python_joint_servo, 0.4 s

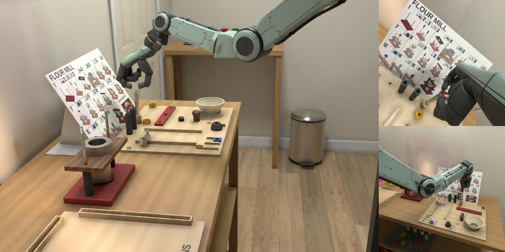R joints -13 44 59 17 -70 -28, 796 242 143, 0 -1 -100, 76 64 0, 10, tips 22 36 129, 24 77 130, 8 52 90, -13 48 80. Torso joints 741. Base. Camera -524 1048 582, 73 -58 -36, -63 -77 -3
arm.servo_j([-0.231, 0.775, 1.026, 0.289, -1.226, -0.488])
arm.gripper.move(0.010)
arm.move_thumb(0.022, 0.036, 0.129)
arm.move_index(0.024, 0.077, 0.130)
arm.move_middle(0.008, 0.052, 0.090)
arm.move_ring(-0.013, 0.048, 0.080)
torso.move(0.741)
base.move(0.000, 0.000, 0.000)

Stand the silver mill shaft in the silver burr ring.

arm.servo_j([-0.232, 0.774, 1.019, 0.290, -1.218, -0.490])
arm.move_thumb(0.022, 0.035, 0.129)
